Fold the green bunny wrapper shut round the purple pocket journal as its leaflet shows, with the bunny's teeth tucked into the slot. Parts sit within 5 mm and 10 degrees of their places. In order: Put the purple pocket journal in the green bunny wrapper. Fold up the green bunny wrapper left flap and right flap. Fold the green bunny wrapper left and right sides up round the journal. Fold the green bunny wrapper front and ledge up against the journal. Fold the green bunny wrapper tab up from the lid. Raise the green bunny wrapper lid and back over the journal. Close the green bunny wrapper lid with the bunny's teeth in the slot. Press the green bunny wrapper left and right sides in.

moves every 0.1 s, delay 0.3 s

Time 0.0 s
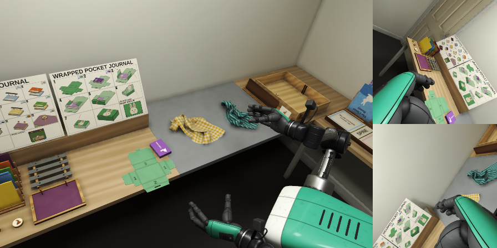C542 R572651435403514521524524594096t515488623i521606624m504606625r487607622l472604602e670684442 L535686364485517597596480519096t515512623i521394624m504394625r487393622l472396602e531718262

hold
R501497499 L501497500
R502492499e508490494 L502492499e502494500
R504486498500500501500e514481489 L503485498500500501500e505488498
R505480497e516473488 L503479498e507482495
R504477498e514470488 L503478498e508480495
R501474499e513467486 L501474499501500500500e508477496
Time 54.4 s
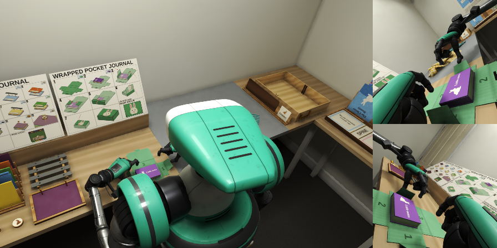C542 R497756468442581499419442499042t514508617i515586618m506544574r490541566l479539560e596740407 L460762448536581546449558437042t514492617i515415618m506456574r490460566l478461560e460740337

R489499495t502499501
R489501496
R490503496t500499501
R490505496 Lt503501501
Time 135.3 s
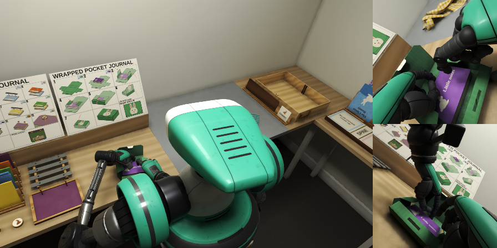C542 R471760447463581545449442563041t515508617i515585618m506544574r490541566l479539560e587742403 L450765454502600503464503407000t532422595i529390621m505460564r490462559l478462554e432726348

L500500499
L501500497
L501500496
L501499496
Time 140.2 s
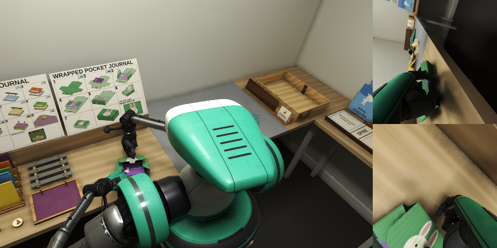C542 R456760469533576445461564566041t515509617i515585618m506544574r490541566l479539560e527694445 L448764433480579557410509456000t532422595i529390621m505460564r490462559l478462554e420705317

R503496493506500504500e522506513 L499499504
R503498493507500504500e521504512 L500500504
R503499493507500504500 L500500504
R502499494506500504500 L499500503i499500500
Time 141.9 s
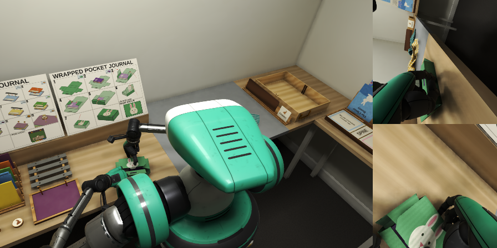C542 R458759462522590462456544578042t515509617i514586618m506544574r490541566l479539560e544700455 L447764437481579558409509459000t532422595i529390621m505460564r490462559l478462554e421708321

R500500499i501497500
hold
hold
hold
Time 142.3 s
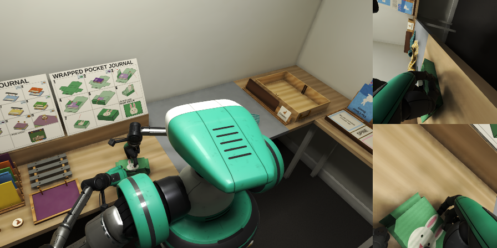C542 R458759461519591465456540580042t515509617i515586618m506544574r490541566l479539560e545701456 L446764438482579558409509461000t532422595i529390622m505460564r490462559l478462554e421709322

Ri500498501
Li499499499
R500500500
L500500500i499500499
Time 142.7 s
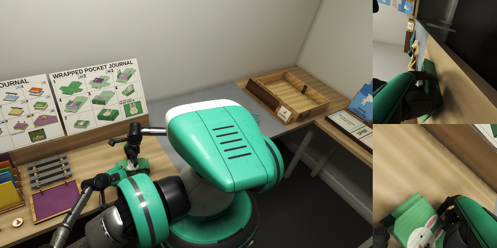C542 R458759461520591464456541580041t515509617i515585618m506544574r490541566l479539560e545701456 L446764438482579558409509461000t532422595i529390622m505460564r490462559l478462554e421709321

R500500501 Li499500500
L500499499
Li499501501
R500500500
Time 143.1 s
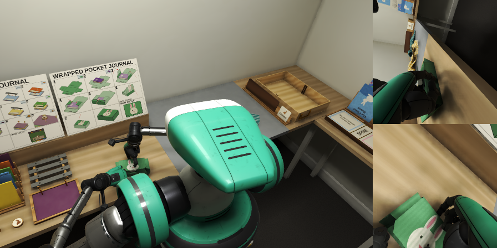C542 R458759461520591464456541580041t515509617i515585619m506544574r490541566l479539560e545701456 L446764438482579558409509460000t532422595i529390621m505460564r490462559l478462554e421709321

Ri500499499
hold
hold
R500501499503500500500
R500501498506500501500i501500500
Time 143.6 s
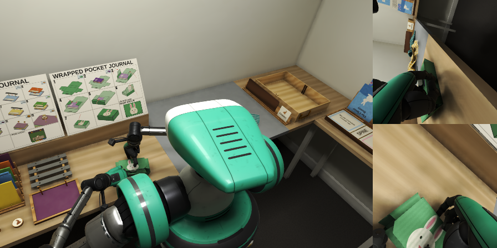C542 R458759461520591464456541580041t515509617i515584618m506544574r490541566l479539560e545701456 L446764437482579558409509460000t532422595i529390621m505460564r490462559l478462554e420708321

R501501498507500501500
R501501498506500501500
Rt500499500
hold
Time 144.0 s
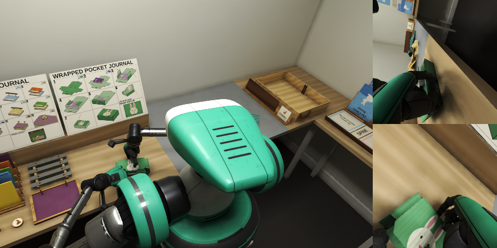C542 R458759461519593470456536582041t515509617i515585618m506544574r490541566l479539560e546701456 L446764437482579558409509460000t532422595i529390621m505460564r490462559l478462554e421708321

Ri499500500
hold
Ri499500501
R500500501497500500500
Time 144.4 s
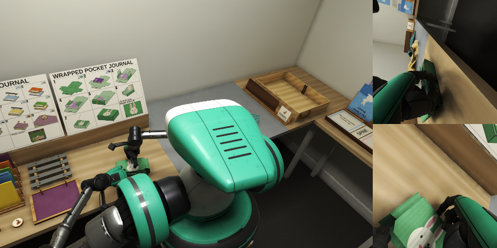C542 R458760461518595473455532584042t515508617i516585618m506544574r490541566l479539560e546701456 L446764437482579558409509460000t532422595i529390621m505460564r490462559l478462554e421708321

R500499502494500499500
R500499501495500499500t501500501 L500500501
Ri500499499
L500500501
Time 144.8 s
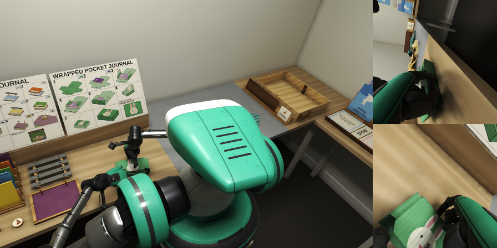C542 R458760461519593469456536582042t515508617i515586619m506544574r490541566l479539560e546701456 L446764437482579558409509460000t532422595i529390621m505460564r490462559l478462554e421708321

Rt500500499i501498499
Ri501498500
hold
hold
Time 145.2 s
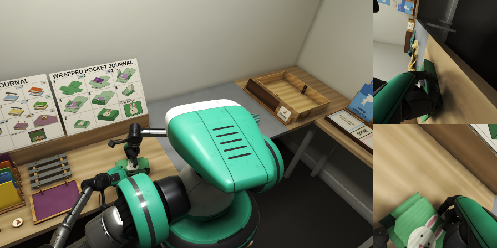C542 R458759461519593468456538581042t515508618i514586618m506544574r490541566l479539560e545701456 L446764438482579558409509460000t532422595i529390621m505460564r490462559l478462554e421709321

hold
R500499500498500500500i501497500
R500498500496500499500
R500499500497500499500 L500500501
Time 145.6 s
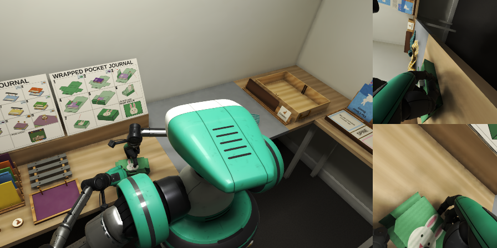C542 R458760461519593468456538582042t515508617i515587618m506544574r490541566l479539560e545701456 L446764438482579558409509460000t532422595i529390621m505460564r490462559l478462554e421709321

Ri500497500 L500500502
Li499500500
hold
Ri500497500
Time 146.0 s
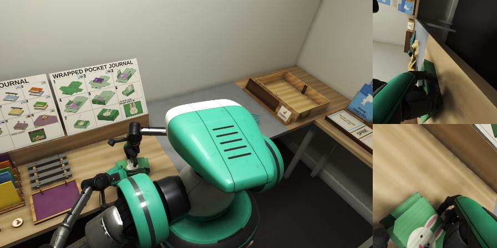C542 R458759461520591464456541580042t515508617i516586618m506544574r490541566l479539560e545701455 L446764438483579558409509460000t532422595i529390621m505460564r490462559l478462554e421709322

hold
Ri500496500
R500500499503500501500
R501501499505500501500
R501500499503500501500 L500500499
R500500499
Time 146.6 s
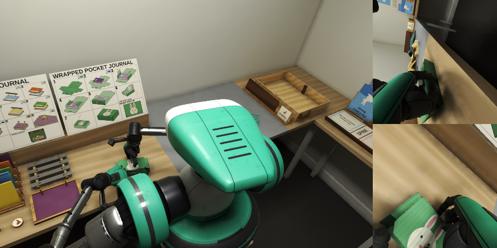C542 R458759461520591465456540580042t515508617i515585618m506544574r490541566l479539560e545701456 L446764438482579558409509460000t532422595i529390621m505460564r490462559l478462554e421709322

hold
Ri500498500
R500500499501500500500i500499501
R500500499504500501500 Li500501500
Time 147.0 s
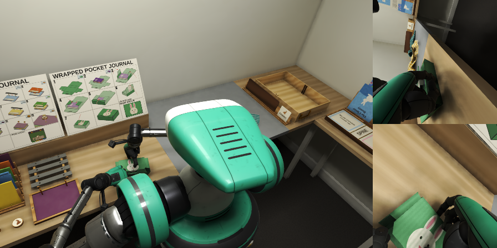C542 R458759461518593468456537582041t515508617i515584618m506544574r490541566l479539560e546701456 L447764438482579558409509460000t532422595i529390621m505460564r490462559l478462554e421709322

R501500499506500501500e502497502
R501501499504500501500
Ri501499499 Li499502500
hold
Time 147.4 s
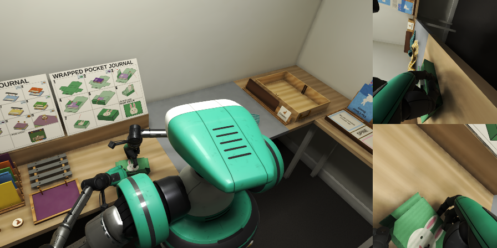C542 R458760461518594472456533583042t515508617i515585619m506544574r490541566l479539560e546701456 L446764438482579558409509460000t532422595i529390621m505460564r490462559l478462554e421709322

Li499502501
R500499500 Li498503501
hold
R500500499503500500500 L500500501i499502501
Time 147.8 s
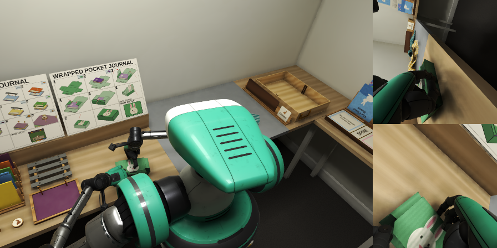C542 R458760461517595474455531584042t515508617i515585618m506544574r490541566l479539560e546701456 L446764438482579558409509460000t532422595i529391621m505460564r490462559l478462554e421709322

R500501499506500501500i500498500 Li499502501
R501501498507500502500 L499500501
R501502499507500501500 Li499500500
Rt500500501
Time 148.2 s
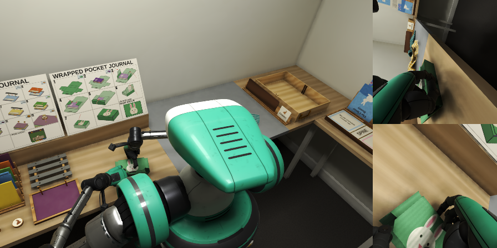C542 R458760461517596477455528585042t515508617i515586618m506544574r490541566l479539560e546701456 L446764438482579558409509460000t532422595i528392622m505460564r490462559l478462554e421709322

R501502499502500500500 Li499499500
hold
L500499501
Li499498500
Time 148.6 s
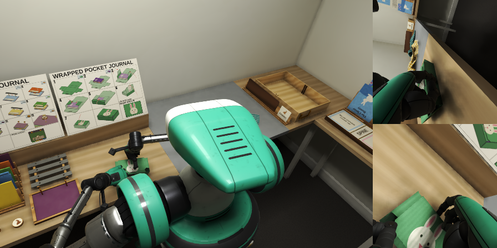C542 R458760461515598484455521587042t515508617i515585618m506544574r490541566l479539560e547701456 L446764438482579558409509460000t532422595i529392622m505460564r490462559l478462554e421709322

R501500501t499500500i499498500 L500499499
R504491502501499501500 L497497492
R507480504503497503500 L492495484i499499499
R514476506506495506500i500501500 L481494482i501500500
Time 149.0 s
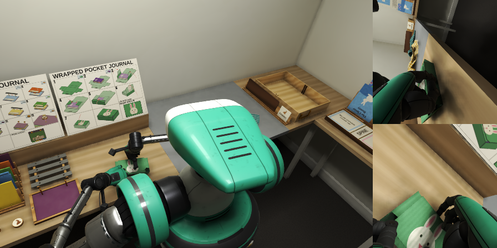C542 R458760461515598485455521587042t515508617i515585618m506544574r490541566l479539560e547701456 L446764438482579558409509460000t532422595i529391622m505460564r490462559l478462554e421709322

R520479507508493508500 L470494484
R522485508509491508500t501500500 L463496491500499499500i501500500
R522492507509491508500e539495509 L462498497499499498500
R521497506509492509500e539496506 L464501504496498496500
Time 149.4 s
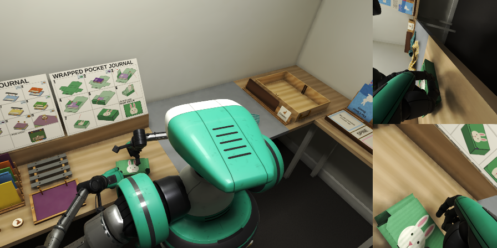C542 R462752463509599492449512585041t514508617i514584618m506544574r490541566l479539560e557699461 L440762432482579558409509460000t532422595i528390621m505460564r490462559l478462554e418699316

R519500505509492509500 L470503510494497492500
R517504504510491509500 L480504515493496490500
R514509503510492509500 L490506517492496490500
R510518502509492510500 L496507520492496490500
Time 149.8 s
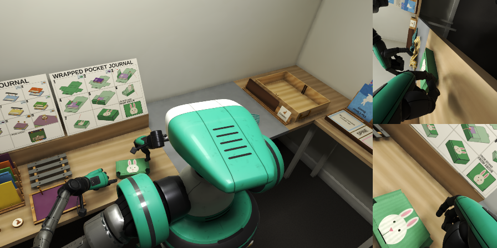C542 R471749467496600506438493578041t515508617i515585618m506544574r490541566l479539560e574698465 L425762431485582555410512458000t532422595i529390621m505460564r490462559l478462554e418702318

R506525501509492509500 L498508523492497490500
R502526499506495506500 L501507522494498493500
R498522498503498504500 L503506518497498496500
R498513499502499502500 L502503510
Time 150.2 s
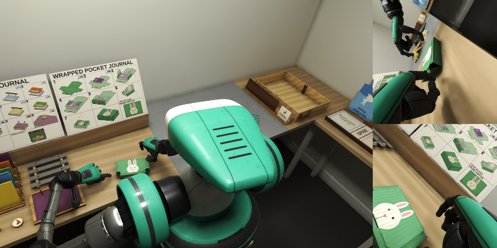C542 R476755469480596519431473567041t515508617i515585618m506544574r490541566l479539560e585702462 L421765438497589545415522451000t532422595i529390621m505460564r490462559l478462554e419710330

hold
R500500499500500500500
hold
L500500500
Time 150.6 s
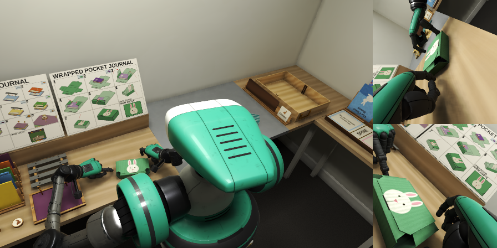C542 R475762469475594523430466563041t515508617i515585618m506544574r490541566l479539560e586705460 L421767445501591541418525449000t532422595i529390621m505460564r490462559l478462554e420713336

hold
R498499500 L503500501500501500500
R494499498500502500500e491500502 L509500503500502500500
R491498497 L512499504500502500500
R491497498500501500500 L510497503
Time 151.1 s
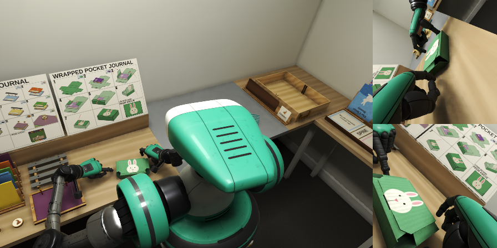C542 R475763469475594523430466563041t515508617i515585618m506544574r490541566l479539560e586706460 L421767444501591542418525449000t532422595i529390621m505460564r490462559l478462554e420713336

R492496499 L508496501500501500500
R494497499 L507497501
R495498499 L506497501
R495498499 L505498501
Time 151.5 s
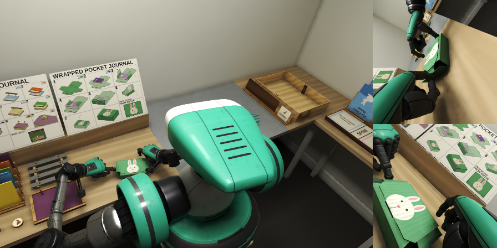C542 R472762468475594523431466564041t515508617i515585618m506544574r490541566l479539560e581706460 L426766446502591542416525451000t532422595i529390621m505460564r490462559l478462554e420714337

R496499499 L503499500
hold
L501500500
R500499500 Li501497499
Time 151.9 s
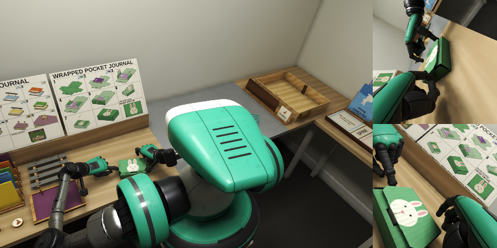C542 R470761467476594523431466564042t514508618i515585618m506544574r490541566l479539560e579706460 L428765446502591541416524451000t532422595i529391622m505460564r490462559l478462554e420714337

hold
hold
Rt501501499
R500500500 Li500499499
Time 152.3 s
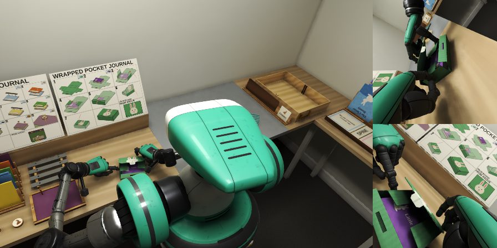C542 R469761467475594523431466564042t515508618i515585618m506544574r490541566l479539560e579706460 L428766446503591541416525451000t532422595i529390622m505460564r490462559l478462554e420714337

hold
hold
R510499505 L488498497
R520497511 L478495493499499500500
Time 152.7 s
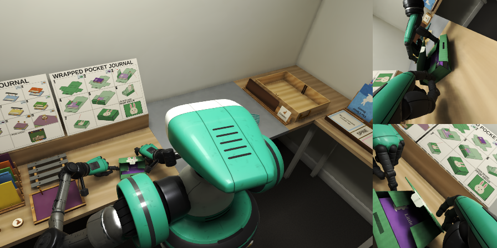C542 R469761467475594523431466564041t515509617i515585618m506544574r490541566l479539560e579706460 L428766446503591541416525451000t532422595i529390621m505460564r490462559l478462554e420714337

R528494516t500500501e528487502 L479483488498499500500
R533490517e533482501 L487472485496498499500i500501501
R536484511500502500500 L501474487492496497500
R533479500501505500500 L514482491488494496500
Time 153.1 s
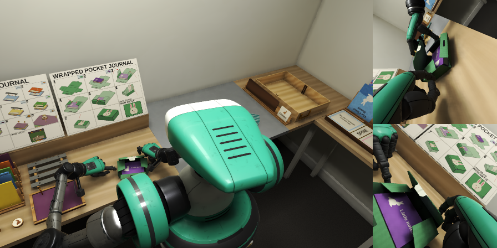C542 R475760471475594523431466564041t516509617i515585618m506544574r490541566l479539560e587703461 L422764444502591541417524450000t532422595i529389621m505460564r490462559l478462554e419711335

R522479484501508501500 L520490495485494496500
R508479472501511501500 L522495498485493496500
R493480468500513500500e473513504 L527504499486492497500
R483482470499514499500e456516506 L530511500488491498500
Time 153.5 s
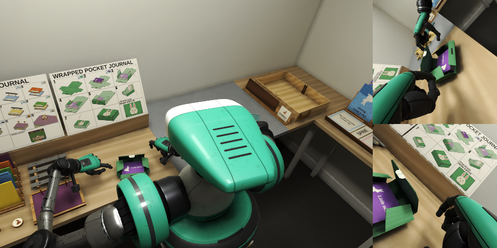C542 R489753474476594525435465567041t515508618i515585618m506544574r490541566l479539560e599699460 L424754439505596528421521442000t532422595i529390622m505460564r490462559l478462554e416705333

R481487476499512498500e455515503 L527514501492492499500
R484491483499509498500e463511500 L521513502495494501500
R491495491 L512508500498496501500
L504503500
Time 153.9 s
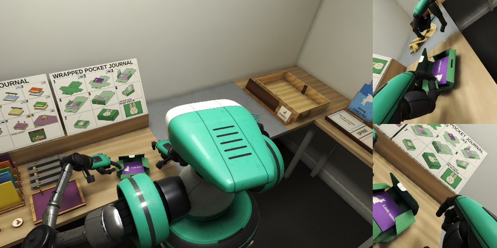C542 R486745461481594529449465579041t516508618i515585618m506544574r490541566l479539560e585705461 L436757438507599509430512430000t532422595i529390622m505460564r490462559l478462554e416707336

hold
hold
hold
hold
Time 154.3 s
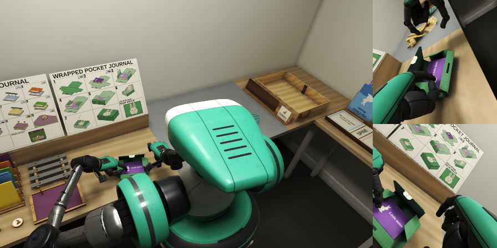C542 R483743457484594529453466582041t516508618i515585618m506544574r490541566l479539560e580706460 L441760439506600507433509426000t532422595i529390622m505460564r490462559l478462554e417707336

hold
Rt499499500i500502501
Rt500495504i500507505
Rt502488506i500514506
Rt499483505i501516504
Rt499485502i501512501
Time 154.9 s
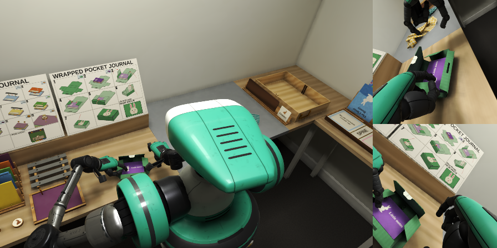C542 R483743457484594529453466582042t515508618i514586619m506544574r490541566l479539560e580706460 L440760439506600507433509426000t532422595i529390622m505460564r490462559l478462554e417707336

Rt500491500i501506500
Rt500496500i500502500
hold
Rt500503501
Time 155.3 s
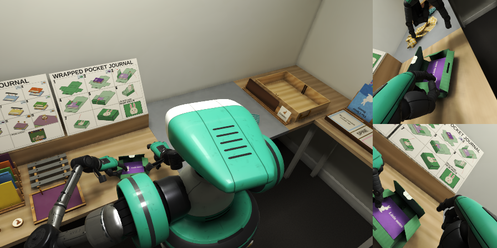C542 R483743457484594529453466582070t515490623i515605624m506544574r490541566l479539560e580706460 L440760439506600507433509426000t532422595i529390622m505460564r490462559l478462554e417707336

R498499500499501500500t500510501i500495501
R495498501498501499500t500515501i500489501
R493497503497501498500t500514500i500488501
R491496503496501498500t500511500i500487500
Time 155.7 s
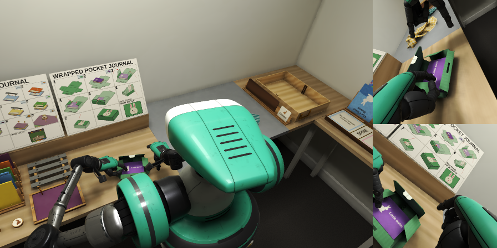C542 R483743457484594529453467582070t515489623i515605624m506544574r490541566l479539560e580706460 L440760439506600507433509426000t532422595i529390622m505460564r490462559l478462554e417707336

R490495503496501498500t500512500i500487500
R490496504496501498500t500515500i500487500
R489496503495501498500t500514500i500487500
R489496503495502498500t500511500i500487500
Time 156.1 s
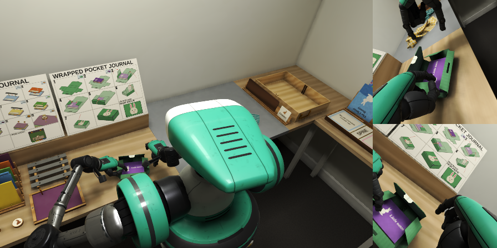C542 R480742458487596525454472584046t515506624i515590625m506544574r490541566l479539560e575706461 L440760439506600507433509426000t532422595i529390622m505460564r490462559l478462554e417707336

R489495503496502498500t500504500i500492500
R489496503496501498500t500506499i501492499m500500499r500500499l500500499
R489496503495501498500t500499500i500499500m500500501r500499500
R488497503495501498500t500503500i500497500m500500501
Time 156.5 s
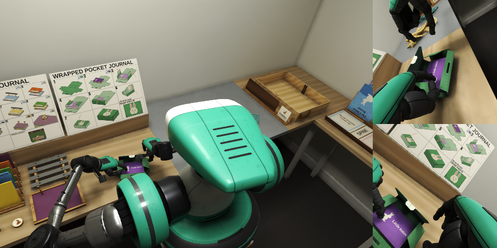C542 R475740459491598518455480587022t515522624i515573625m506544574r490541566l479539560e570705460 L440760439506600507433509426000t532422595i529390622m505460564r490462559l478462554e417707336

R488497503496501498500t501509498i501490498m500500499r500500499l501500499e485495501
R487498503496501498500t500501500i500499500m500500501r500501500l501500500
R486499503495501498500t500506499i500495499m500500499 L500499500
R486499502495501498500t500513497i501489497m500500497r500501498l500500498
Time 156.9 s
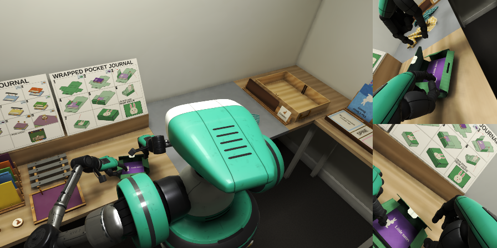C542 R470739460494599511456488589018t515524624i516570625m506544574r490540566l478539559e564704460 L440760439506600507433509426000t532422595i529390622m505460564r490462559l478462554e417707336

R485501501496501498500t500502500i500498500m500500499r499500500l499500500
R485503501497501498500t500494502i499506502m500500501l500500501
R487504501498501499500
R491504500t499493501i499506501r500500501
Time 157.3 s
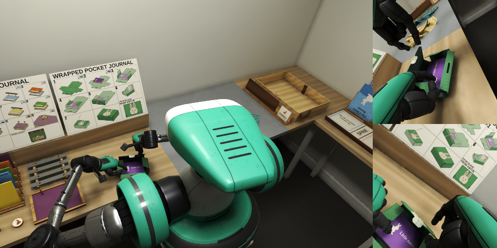C542 R464739461498600504457496590002t516535622i517559623m506544572r490541564l479539558e557703459 L440760439506600507433509426000t532422595i529390622m505460564r490462559l478462554e416707336

R496503499
R499501499500500500500
hold
hold
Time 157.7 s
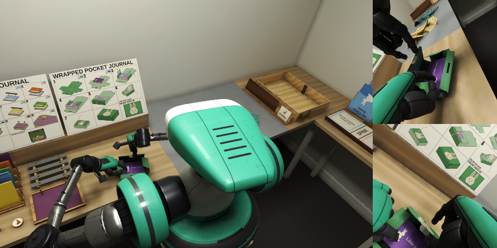C542 R459741461500600501458499591015t515526625i515568625m506544574r490540566l479539560e553704457 L440760439506600507433509426000t532422595i529390622m505460564r490462559l478462554e416707336

R500501500t500501500
R500505499501500501500t500505500i500496500
R499509498
R499510498502500501500i500496500
R499509499t500503499i500497499
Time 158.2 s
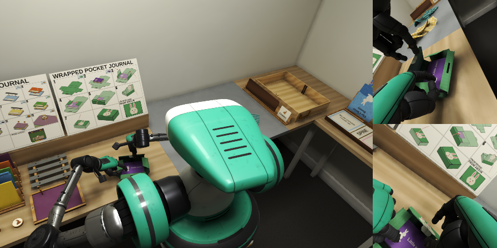C542 R459741461500600502458498591016t515525624i515568625m506544574r490541566l479539560e553704457 L440760439506600507433509426000t532422595i529390622m505460564r490462559l478462554e416707336

Rt501510497i501490497m500500498r500500498l500500498
R500501500t500501500i500498500m500500501r500499500l500500499
Rt501506499i501494499m500500499r500500499l500500499
Rt500502500i500498500m500500498r500500498l500500498
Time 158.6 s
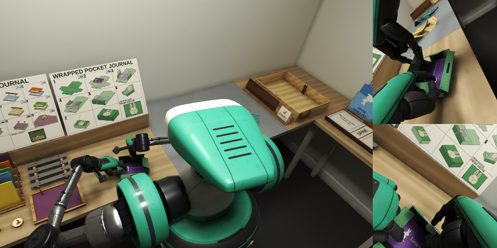C542 R459745460499600504458496591008t515531624i516563625m506544574r490541566l479539560e553706456 L440760439506600507433509426000t532422595i529390622m505460564r490462559l478462554e416707336

Rt500505499i500495499m500500497r500500497
Rt500502500i500498500m500500497r500500497l501501497
Ri500498500m500500497r500500497
Rt500501500m500500497l501501498
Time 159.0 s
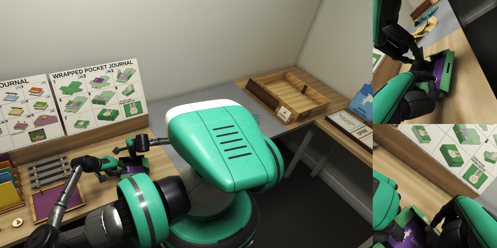C542 R459746460499600504458496591000t516536623i516558624m506544572r490540564l478539558e553706456 L440760439506600507433509426000t532422595i529390622m505460564r490462559l478462554e416707336

Ri500499500m500500497r500501498l500501498
R500499500t499500500m500500499l500500499
R500497502496501498500t500500501i500501500m500500501r500500501l500500501
R499496504492501496500t500499500
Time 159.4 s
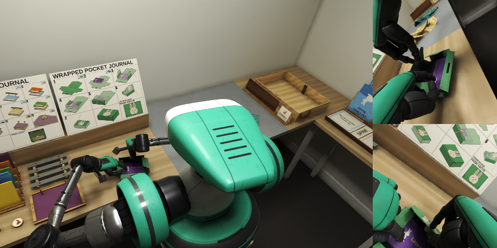C542 R459745460499600504458496591000t516537623i516556624m507544568r490540561l479540555e553706456 L440760439506600507433509426000t532422595i529390622m505460564r490462559l478462554e416707336

R499496506488500495500t500497500i499504500m500500502e493492502
R498497507485500494500t500492500i499508501m500500502r500500502l500500502
R498498507484500493500t500491501i499509501m500499503
R498499506484500493500m500499503r500500502
